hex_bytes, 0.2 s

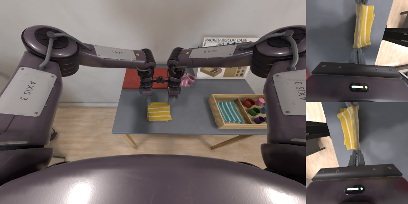R 103 535 353, -7 95 -29, 0 29 96, 4. L -24 536 353, 8 96 -28, 0 -28 -96, 4. Base. Head 0 56. Camera 625, 0 83 55, 100 0 0

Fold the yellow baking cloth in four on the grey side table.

7FD8D986E7597ED7F9F6F7FC73586F8AA7EB80AF67800800800800800
